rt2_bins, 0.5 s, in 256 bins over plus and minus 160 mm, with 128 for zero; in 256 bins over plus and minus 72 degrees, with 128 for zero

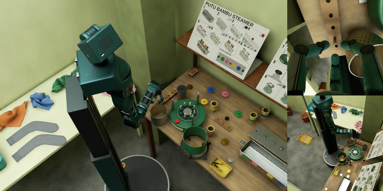R 283 301 95, 0 -1 -100, -17 -98 1, 29, tips 0 -23 153, 20 11 153, -20 11 152. Base. Camera 111 -838 1648, 5 61 -79, 97 -22 -11

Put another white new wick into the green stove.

0 127 128 113 128 128 131 223 128 133 126 123 125 127 133 125 126 128 128 128
